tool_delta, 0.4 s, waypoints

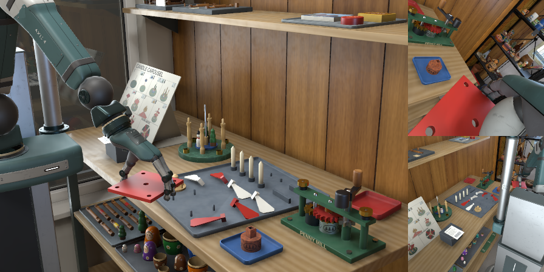R -141 452 1026, 0 100 1, 85 0 -53, 96, tips 16 -21 118, 21 111 121, 4 107 125. Base. Camera 637, -1 31 95, 100 3 0

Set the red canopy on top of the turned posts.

R499501501500500500500t499503501i500495502m500492501 B501500526
